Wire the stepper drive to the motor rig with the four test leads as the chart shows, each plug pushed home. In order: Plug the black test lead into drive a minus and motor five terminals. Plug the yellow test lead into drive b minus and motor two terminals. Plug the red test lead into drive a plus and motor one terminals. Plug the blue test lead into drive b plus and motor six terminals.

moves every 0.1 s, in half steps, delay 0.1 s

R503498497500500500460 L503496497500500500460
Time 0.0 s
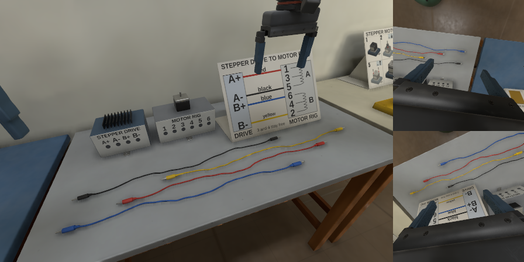C536 R552539367500600500402500482110e675502342 L421533296500600500402500482110e391519180

R506510502500504500460 L501510504502494501460
R510528508502510501460 L496530516502486501460e498506516
R513540511504520501460 L493544525504474501460e497510514
R515544512506532500460 L492552529506460502460e497512514
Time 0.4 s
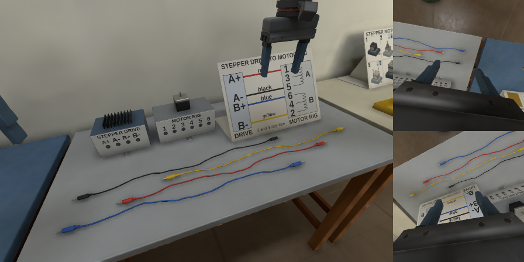C536 R553544368500600501401500487065e676504342 L421538298500600501403500475072e391520181

R515546512508540501464 L490552528508454503460e498510512
R514548514508542501500 L490552526508452503478e498508516
R516550514509540499500 L490552528507452505500
R518552515507540498500 L489556530506452506500
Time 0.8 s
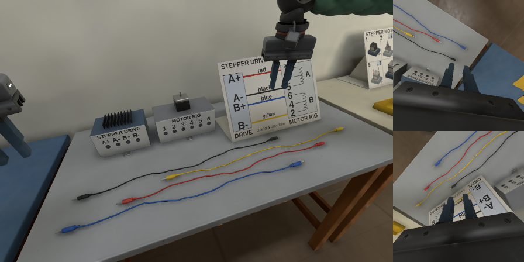C536 R555555372501600506401500517021e679507342 L418550305497600505418500443022e390524182

R518556515507540498500 L489556530506452506500
R518556515507540498500 L489558530506452506500
R518554515508542496500 L487558529506452506500
R520554516508542496500 L487556529506452506500e499496538
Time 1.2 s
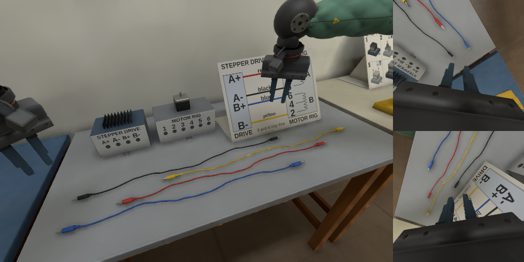C536 R559569376507599511413500549021e680512343 L414566313489599506448499415022e390523187

R519554513508540496500 L488556528504452506500e499496542
R519554513506540496500 L490560528504450508500e500492547
R519554513506540496500 L490558528503450510500
R517554511506542494500 L489556526504452508500
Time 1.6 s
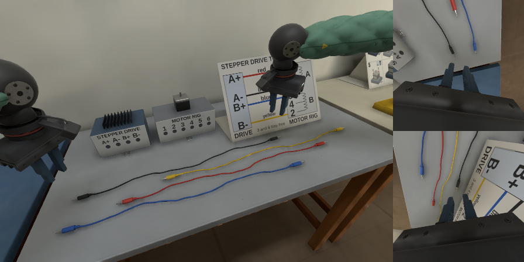C536 R562580379513598512430500571021e679515344 L411578318483598503479500402022e390523192

R516552508505540493500e473520509 L491554520502454507500
R512552507504540495500 L491556518499452508500
R511548506504536495500 L494554517499456508500e504502559
R511548504504530495500 L495552513500460506500e504506553
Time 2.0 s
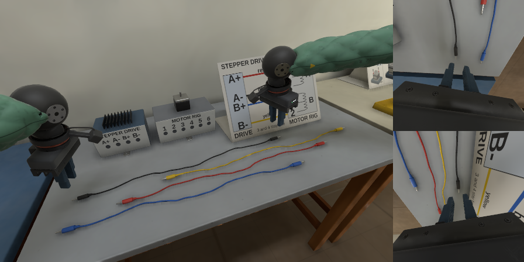C536 R565592381521597510455500589021e676519345 L409590324477597496514499401022e391521202

R508544501501520496500 L497550508501470504500
R506536500501510498500 L500542506501484503500
R504522499 L502528501
hold
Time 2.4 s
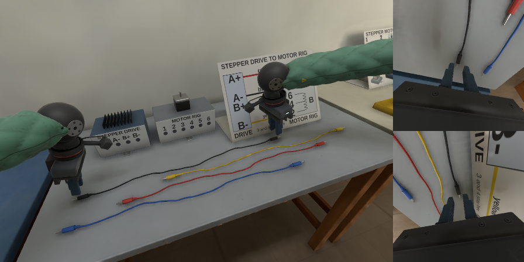C536 R566602382525597509467500594021e674524346 L408602326476597491533500406022e391523209

hold
R501498498
hold
hold
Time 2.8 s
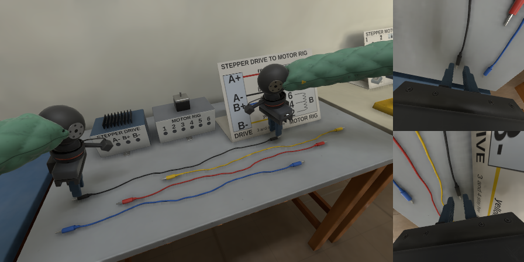C536 R566602382524597509466500594021e674525346 L408602326476597492532500405022e391523209

R503496499
R505494498 L503494497
hold
hold
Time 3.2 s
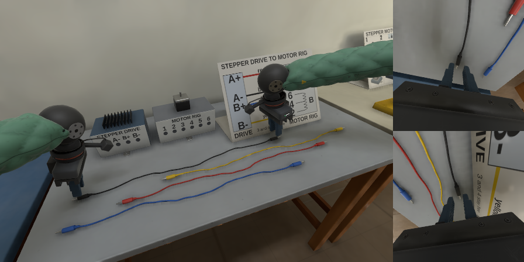C536 R566602382524597509466500594021e674524346 L408602326476597492532500405022e391523209

hold
R501500498 L503498499
R501512498500502500500 L502508501499498502500
R501524498 L500520500
R501528498500502500500 L500528500
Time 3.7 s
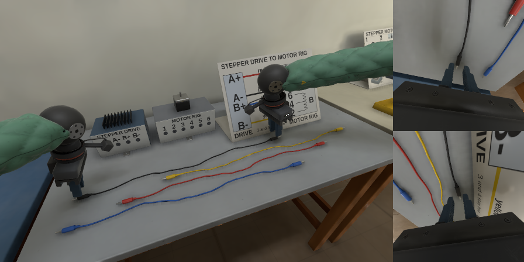C536 R566603382524597509467500594021e674525346 L408603326475597492533500406022e391523210

R503524499 L500526500
R503518499 L501518498
R503514497 L503510497
R501508496 L503504497
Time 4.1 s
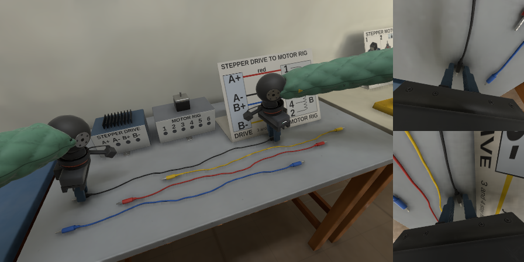C536 R566610382525597508468500595021e673528346 L408609326475596491533500406022e391525211

L503502499
hold
hold
R503500499500500500478 L503496499500500500478
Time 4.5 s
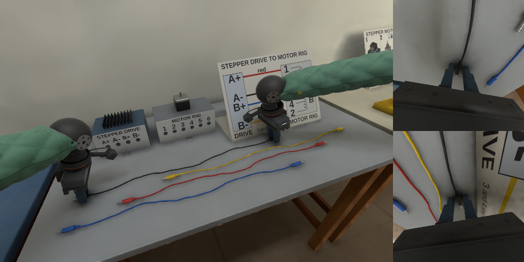C536 R566611382525597508468500595021e673529347 L408611326475596491533500406022e391525211

hold
hold
hold
hold
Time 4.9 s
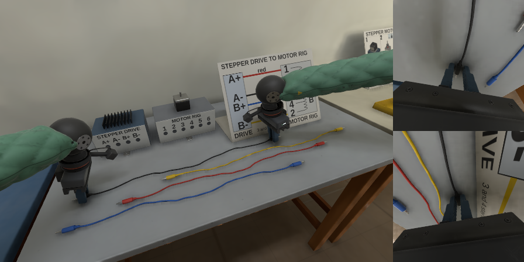C536 R566611382525597508468500595010e673529347 L408611326475596491533500406014e391525211

L501496498
hold
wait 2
R498468493500498500500 L505472504500508500500e504486518
R490440486500492500500 L507448509500516500500
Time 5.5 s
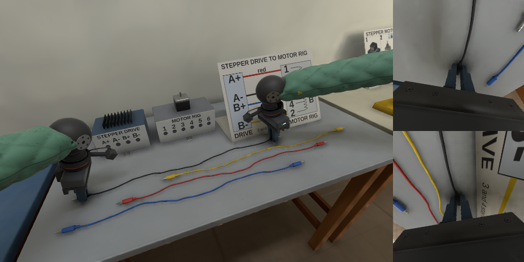C536 R566611382525597508468500595010e673529347 L408611326475596491533500406011e391525211

R476440478499474502500 L512446515500530500500
R462460471500458500500 L515462518500544500500
R446478472500450500500 L518474526500550500500
R436490477500450500500 L521482531500550500500e506488530
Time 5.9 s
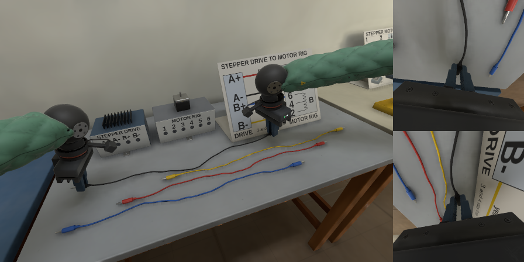C536 R561600378522597513451500587010e671523347 L410601329474597497511500401011e391522211

R427494480500450500500e437498509 L524488534500550500500e506484530
R421494484502450501500e431498509 L526488535500550500500
R417494487501450503500e427500507 L524490534502550501500
R412494489499448502500e425508507 L526492535502550501500
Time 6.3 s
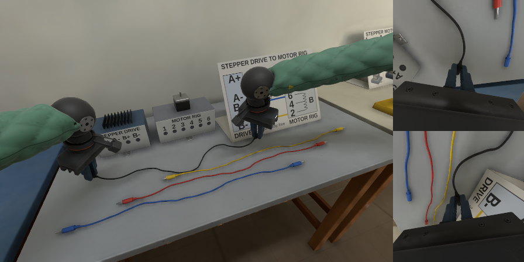C536 R545599374517596520422500562010e660521348 L414599337475597506474499404011e392520214

R415494494500448500500 L526494535500550500500
R415494499502450501500 L527494537500550500500
R415494505501450503500 L525496537500550500500
R419494511499448502500 L522496538500550500500
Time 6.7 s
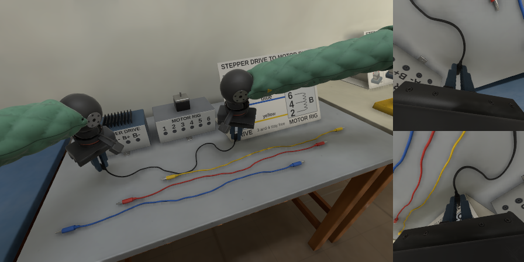C536 R523599373506597525403500523010e642522349 L420599346480597517435500424011e393519219

R425496518500448500500 L520498539500550500500
R433498527502450501500 L516498538502550501500e510496538
R446502538501456503500 L510500536502546501500e510496538
R456506544501464503500 L506500536500538500500e510500538
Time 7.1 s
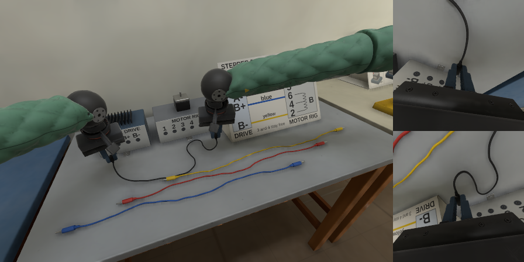C536 R506599378497597526401501484010e632524349 L423599355487596523411499453011e394518224

R471508545501478503500 L502504537500526500500e511504545
R481508540502490501500 L497506537500516500500e514502550
R493502525 L498502523
R500500506500500500500
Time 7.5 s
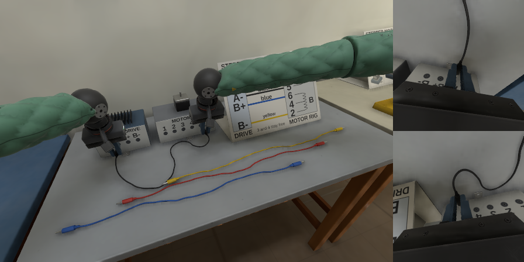C536 R500601387492597525404500471010e628527348 L423601363491597524405499469011e396518229

L501494496502500501500
hold
hold
hold
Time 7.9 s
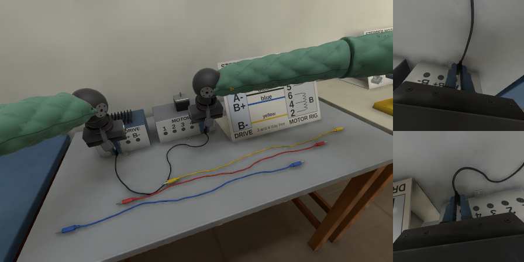C536 R500601388492597525404500470010e627527348 L423601363491596525405499470011e396518229

R498498506 L502498505
R493496512 L502496511499500497500
R495496513 L500496513
R498496510 L498496510
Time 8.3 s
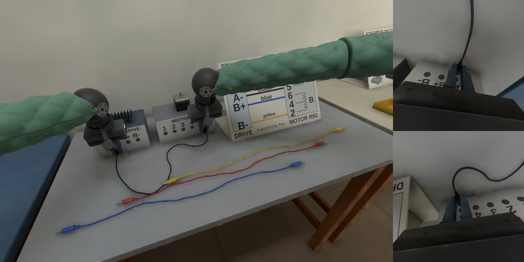C536 R499601389492597525404500471010e626527348 L423601365492597524405500470011e396518231

R499496508 L501496509
R499496508 L500496511
R500498506
hold
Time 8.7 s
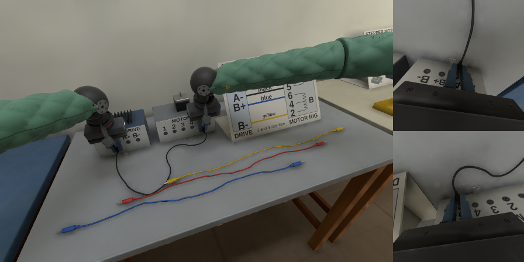C536 R498601391493597525404500471010e625528348 L422601367493597524405500470011e397518233

L502498501502502501500
hold
R501496503
R500496506 L502498507
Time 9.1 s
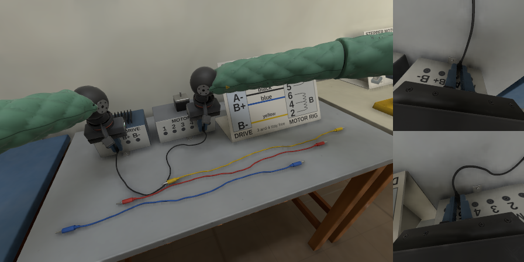C536 R498601392493597525404500471010e624528348 L422601367492597525405500470011e397518233

R498496512 L500498513
R496496516 L499498515
R497496514 L500498513
R496498516 L498498516
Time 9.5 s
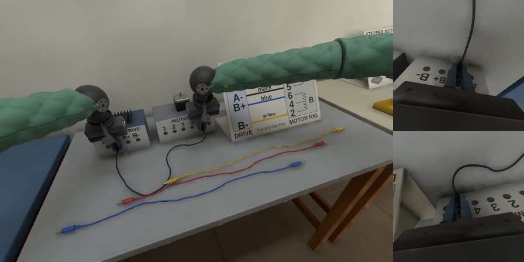C536 R497601394493597524404500471010e623529348 L421601369492597524405500470011e398518235

R496498518 L498498516
hold
hold
R501498504 L501498503
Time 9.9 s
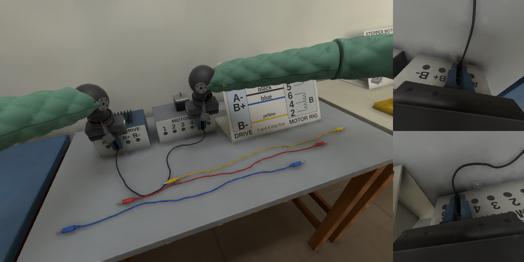C536 R497601395493597524404500471010e622529348 L421601370493597524405500470011e398518237

R503498499 L503498497
R503498497
hold
L505496498
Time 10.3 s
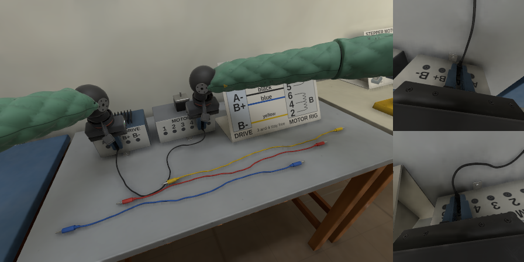C536 R497601395492597525404500470010e623528348 L421601370492597525405500470011e398518236

hold
R503496497500500500511 L505496498500500500511
hold
hold
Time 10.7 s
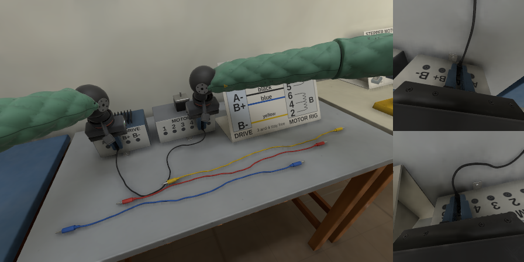C536 R497601395492597525404500470010e623528348 L421601370492597525405500470020e398518235

hold
R504492495 L504492495
R514472484 L510476489500496500500e505492510
R529450468500504500500 L521460484500490500500e505484508
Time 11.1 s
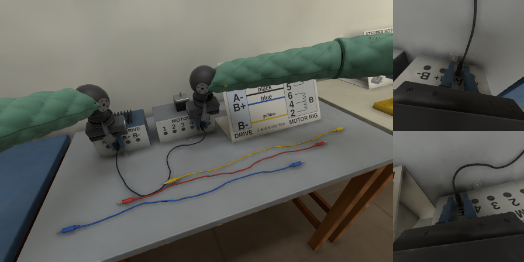C536 R498600394492597525404500470021e624528348 L421600370492597525405500470022e398518235

R560446447500520500500 L532460477500478500500
R587456432500538500500 L537470473500466500500
R604472431500546500500 L542480473500460500500
R611482440500550500500 L544488473498458499500
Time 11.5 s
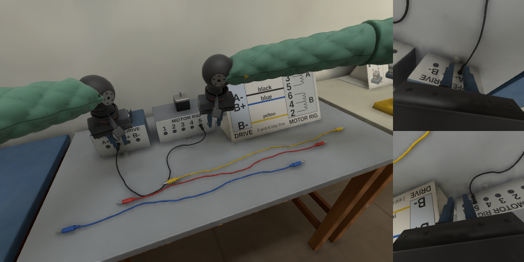C536 R512590382497596526401500489021e636520349 L428593365488596523413500452022e398515233

R619490454498550499500 L544492471498458499500e510488525
R625494467498550499500 L547494470500458500500
R629494479498548499500e586494491 L550494469499458502500
R631496490498546499500e588496487 L550494467497458501500
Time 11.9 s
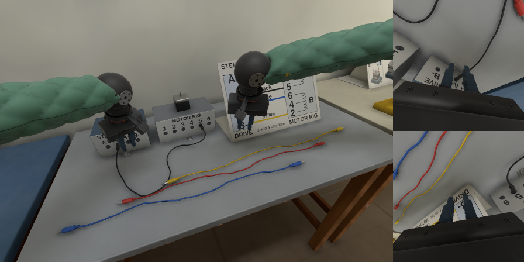C536 R541589373507596525405499530021e662515347 L439592358480597517436500424022e399512236

R631498503498546499500 L552494468500458500500
R633500510498544499500 L553496466500458500500
R632502516498542499500 L553498466498458499500
R628502521499542497500 L552496468500458500500e517488536
